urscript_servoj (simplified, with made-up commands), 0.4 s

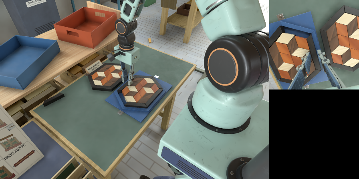R joints 30 49 13 112 -25 22 -88, 448 -143 759, 0 1 -100, 100 1 0, 24. Torso joints 365. Base. Camera 28 350 1343, 43 -56 -71, -79 -61 0
servoj([0.5291, 0.8507, 0.2290, 1.9562, -0.4405, 0.3834, -1.5417])
rq_move(211)
set_torso([0.365])
set_base([0.000, 0.000, 0.0000])

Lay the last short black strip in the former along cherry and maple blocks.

servoj([0.4596, 0.8285, 0.2454, 1.9239, -0.4075, 0.4361, -1.4787])
rq_move(202)
